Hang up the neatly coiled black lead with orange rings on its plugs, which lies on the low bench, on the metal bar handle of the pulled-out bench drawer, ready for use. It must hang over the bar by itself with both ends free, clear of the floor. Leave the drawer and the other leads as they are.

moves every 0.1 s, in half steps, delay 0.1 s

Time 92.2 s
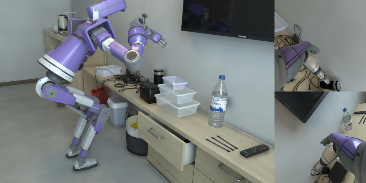C518 R536546670527543586583535457096t515488623i521606624m504606625r487607622e495565583 L466574783587523456466462414096t515512623i521394624m504394625r487393622e376608748

hold
Rm500498500
Ri498500500m500481499r500489501
Ri496500500m500456485r500458494
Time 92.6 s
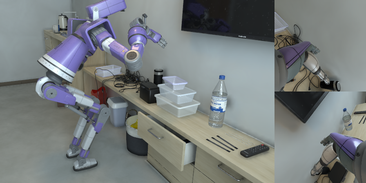C518 R536546670527543586583535457096t515488623i521606624m504605625r487606622e495565583 L466574783587523456466462414096t515512623i521394624m504394625r487393622e376608748

Ri495500500m502445462r502437467
Rm502460456r503450448
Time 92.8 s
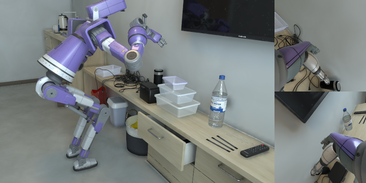C518 R536546670527543586583535457085t515488623i518605624m504572617r487576620e495565583 L466574783587523456466462414096t515512623i521394624m504394625r487393622e376608748

Ri498500500r502479458
Rr501496480
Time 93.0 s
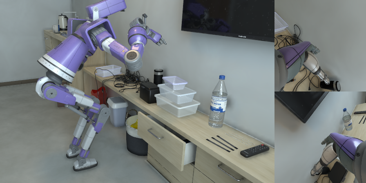C518 R536546670527543586583535457071t515488623i516604624m506544581r490540575e495565583 L466574783587523456466462414096t515512623i521394624m504394625r487393622e376608748

Rm500499494r500499493
Ri500499500m500500495r500500494
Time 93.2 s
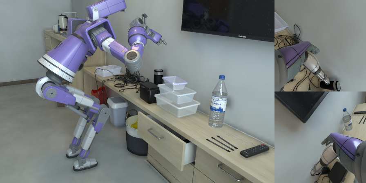C518 R536546670527543586583535457071t515488623i515605624m506543579r490540571e495565583 L466574783587523456466462414096t515512623i521394624m504394625r487393622e376608748

R504506506500498500500t500503501i500497501r500501496 L494500504500498500500
R509514516502496501500t500513503i500488503m500500497r500500497 L487500512500494500500
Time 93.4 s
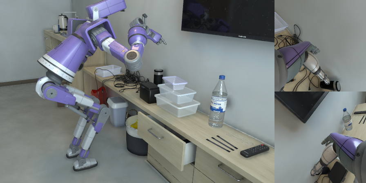C518 R537546671527543586583535457070t515488623i516604624m506544574r490540566e495565583 L466574784587523456467462414096t515512623i521394624m504394625r487393622e375608748

R516528532504490501500t500504501i500497501m501500500r500500499 L471502525499488502500
R525544551504486501500t500504501i500493501m501500500 L453502538501482503500
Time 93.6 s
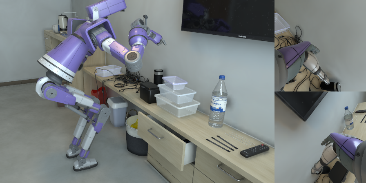C518 R538548673525542587584535459061t515495625i515598626m506544573r490540566e495566584 L464574785588523458469462413096t515512623i521394624m504394625r487393622e375608748

R526558566501482503500t500499499i500501499m500500501r500500501 L438502549502478501500
R521562573500480500500t500504501i500496501m499500500r500501500 L426500557500474500500
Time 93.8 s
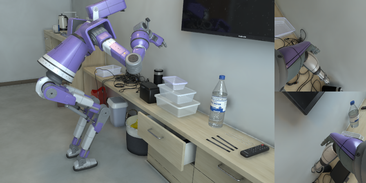C518 R540554679519541589586537465060t515495625i516596626m507544574r490540565e496570587 L458575790591524465476462411096t515512623i521394624m504394625r487393622e372608747

R509564576499480497500t500513502i500489502m500500497r500501498 L423500554500472500500
R497566580495478496500t500501500i499500500m500500501r500500501 L428500547500474500500
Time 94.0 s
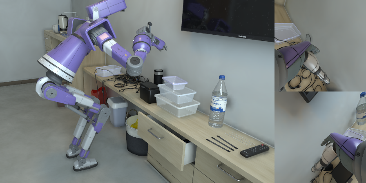C518 R542562689511542590589536473054t515499626i516593627m506544573r490541565e497577594 L448575798594524477487462408096t515512623i521394624m504394625r487393622e367608743

R484562580490476492500t500504500i500496500m501500500r500499500 L446498535501480498500
R473554575485476490500t500493498i500507498m500500502r500500501 L465498523499486497500
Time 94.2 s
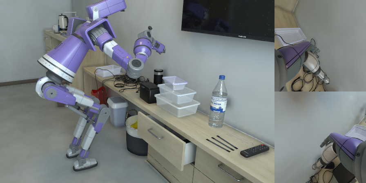C518 R541568696505544590591534478051t515501626i515592627m506543573r490540565e498579597 L443575802596524483493462408096t515512623i521394624m504394625r487393622e366608742

R463544567481476488500t500499499i500501499 L482500512
R455534560480476486500t500500499i500501499 L494500504500496500500
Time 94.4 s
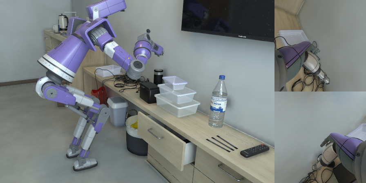C518 R537573704499549587594529484054t515499625i515593626m506543574r490540566e499582602 L440574804596523487497462408096t515512623i521394624m504394625r487393622e365608741

R449526553478478485500i500497499e518502543 L498500499
R448522546476480484500t500504499i500497499 L501500498500500500500
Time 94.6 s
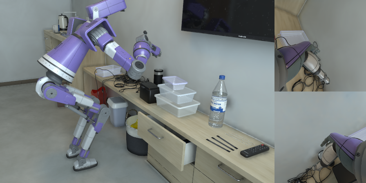C518 R530578711494558581597521492052t515501625i515592626m506543575r490541566e501584610 L439574804597523488498462408096t515512623i521394624m504394625r487393622e365608740

R452520541473480485500t500504498i500496496
R453522544473480485500t500505496i500494493
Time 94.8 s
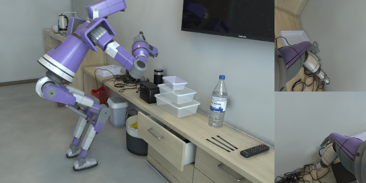C518 R526580714492564577599517496049t516503624i515590625m506543575r490541566e502583612 L439574804597523488498462408096t515512623i521394624m504394625r487393622e365608740

R455526549476480484500t500505493i500495492
R456534558478478485500i500496492
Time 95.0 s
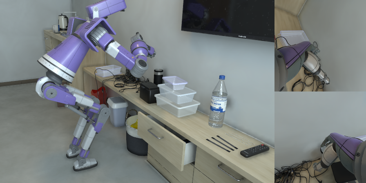C518 R521583719491571569599511502043t516506622i515585620m506543575r490541566e504584618 L440574804597523488498462408096t515512623i521394624m504394625r487393622e365608740

R458544565478476485500t500504493i500496492e507504565
R459554572480474486500t500506494i500497499e503506563
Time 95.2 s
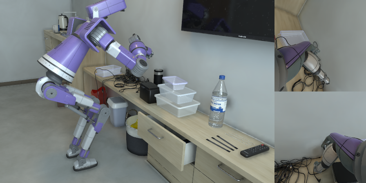C518 R517587725489577562599506510039t516509617i515583615m506543575r490541566e505584625 L440574804597523488498462408096t515512623i521394624m504394625r487393622e365608740

R459556572484472485500t500510497i501493500m500500498r500500498e497508557
R460554566486472486500t499501496i500498495m500500499r500499500
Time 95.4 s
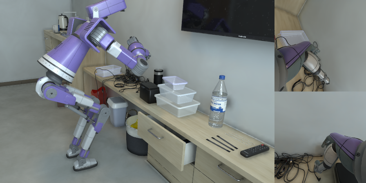C518 R511595735488583554597500522032t516514613i516579614m506544574r490541565e505585635 L440574804597523488498462408096t515512623i521394624m504394625r487393622e365608741

R459554557488470487500t500502494i500498494m500500501r500500501
R460550547488470487500i500500495m500500501
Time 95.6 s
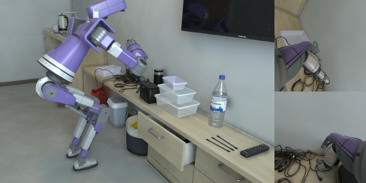C518 R506601741486587548594497533030t515515610i516577609m506543574r490540566e504587640 L440574804597523488498462408096t515512623i521394624m504394625r487393622e365608741

R461548539488470487500t501502496i501498499
R463544535487470489500t500503499i500498499
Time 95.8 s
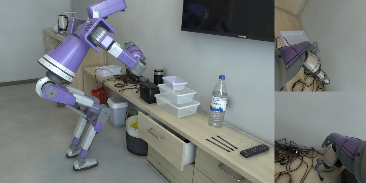C518 R502606745486589542590494544028t516517607i516577607m506543574r490541566e503587643 L440574804597523488498462408096t515512623i521394624m504394625r487393622e365608741

R464542533485470488500t501506499i501494499m500500497r500500497e499494530
R462538531485472488500t500501500i500499500m500500499r500499500e502490535
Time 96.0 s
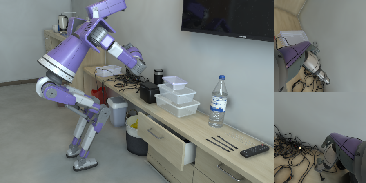C518 R499610748485591538585493552026t516518607i516575607m506544574r490541566e503587645 L440574804597523488498462408096t515512623i521394624m504394625r487393622e365608741

R460540538483472489500m500500501
R458540548480474490500t500498500r500500501
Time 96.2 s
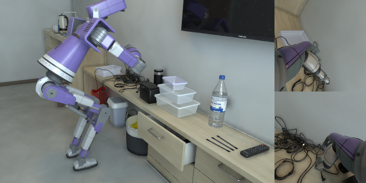C518 R494616752486595528577493563024t516519606i517574607m506543573r490540566e502586651 L440574804597523488498462408096t515512623i521394624m504394625r487393622e365608741

R453542559480478490500m500500501 L499500502
R448544568480480490500i500501500
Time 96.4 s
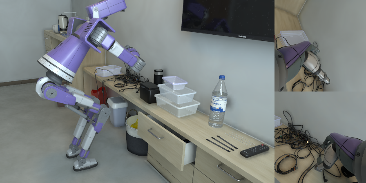C518 R488621758487597519571495570025t516519606i516575607m506543574r490540566e500586660 L440574804597523488498462408096t515512623i521394624m504394625r487393622e365608741

R447540572483482489500e462486588
R442538572485482488500e463470591
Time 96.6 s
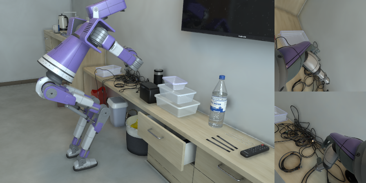C518 R484624764489598514567497574026t516519606i516575607m506543574r490540566e498585664 L440574804597523488498462408096t515512623i521394624m504394625r487393622e365608741

R446532563487486489500e464466582
R456522552489490489500e461476567
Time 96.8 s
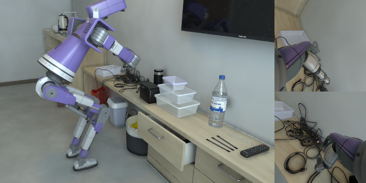C518 R478628771493599507562499579026t516519606i516575607m506543574r490540566e493582674 L440574804597523488498462408096t515512623i521394624m504394625r487393622e365608741

R462516543492492493500e460486553
R465512536494492493500
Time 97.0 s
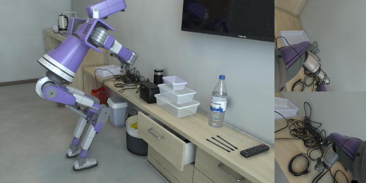C518 R473631777497600503559500581026t516519606i516575607m506543574r490540566e487579685 L440575804597523488498462408096t515512623i521394624m504394625r487393622e365608741

R475508527496494494500
R485506518498496495500
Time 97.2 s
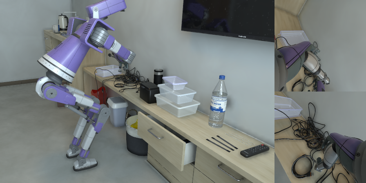C518 R470632779498600501557500582026t516519606i516575607m506543574r490540566e485578687 L439574804597523488498462408096t515512623i521394624m504394625r487393622e365608741

R489504511
hold
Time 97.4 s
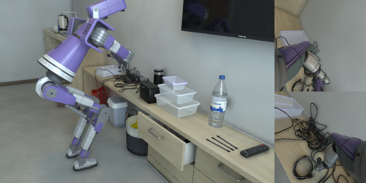C518 R469632781500600500556500583026t516519606i516575607m506543574r490540566e482578689 L440574804597523488498462408096t515512623i521394624m504394625r487393622e365608741

hold
hold
R500508500e491524495 L500506500
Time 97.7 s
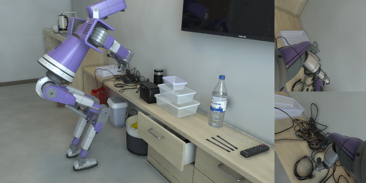C518 R469632781500600500556500583026t516519606i516575607m506543574r490540566e481578690 L439574804597523488498462408096t515512623i521394624m504394625r487393622e365608741

R500522500e472566489 L502522501e482512502
R498538499499500502500e458598488 L502540501e467520502
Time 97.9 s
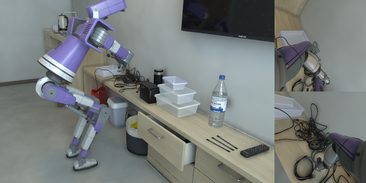C518 R469633781500600500556500583026t516519606i516575607m506543574r490540566e481580689 L439575804597523488498462408096t515512623i521394624m504394625r487393622e365608740

R498550499e450608489 L500550500499500502500e466526500
R502552501e447598492 L500550500e471528497
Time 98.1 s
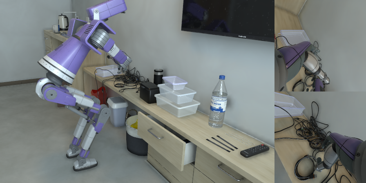C518 R468637781499600500555501583026t516519606i516575607m506543574r490540566e476590688 L440579805596524488498462408096t515512623i521394624m504394625r487393622e362610740

R502546501e448586495 L500546500e473526498
R500532500e453576499 L500534500501500498500e474524505
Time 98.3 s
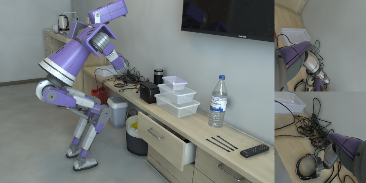C518 R469643781499600500555501583026t516519606i516575607m506543574r490540566e471601687 L440585805596524488498461408096t515512623i521394624m504394625r487393622e358613740

R500514500501500498500e454560502 L499514497e476514512
R500502500e464530503 Le484502509
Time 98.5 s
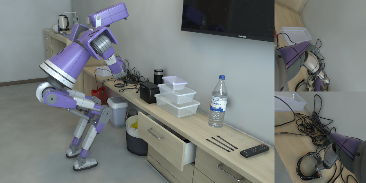C518 R469648781499600500555501583026t516519606i516575607m506543574r490540566e463613687 L440590805596524488498462408096t515512623i521394624m504394625r487393622e354617741

Re482506502
L500500500
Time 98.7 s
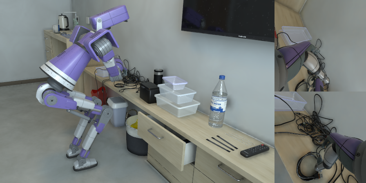C518 R469647781499600500555500583026t516519606i516575607m506543574r490540566e461614687 L440590804597523488498462408096t515512623i521394624m504394625r487393622e354617742

hold
hold
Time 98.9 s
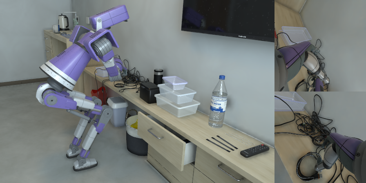C518 R469647781500600500555500583026t516519606i516575607m506543574r490540566e461613687 L440589804597523488498462408096t515512623i521394624m504394625r487393622e354616742

R500506500
R500514500e507500498
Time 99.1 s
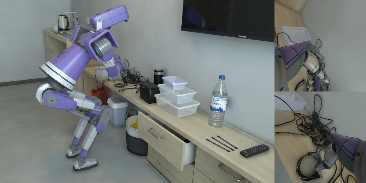C518 R469647781500600500555500583026t516519606i516575607m506543574r490540566e461613687 L440589804597523488498462408096t515512623i521394624m504394625r487393622e354616742

R500526500e514500497
R500536500501500498500e519498496
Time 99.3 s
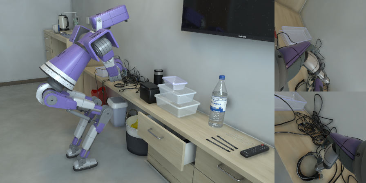C518 R468649781500600500555500583026t516519606i516575607m506543574r490540566e461613687 L440589804597523488498462408096t515512623i521394624m504394625r487393622e354616742

R497540501e520496497
R497540501e520496499
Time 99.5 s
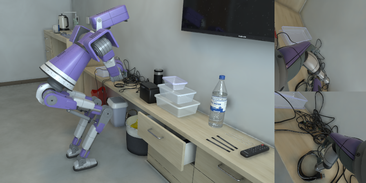C518 R468654781501600500555499583026t516519606i516575607m506543574r490540566e464613686 L440589804597523488498462408096t515512623i521394624m504394625r487393622e354616742

R500540500e519496501
R500538500e517494500
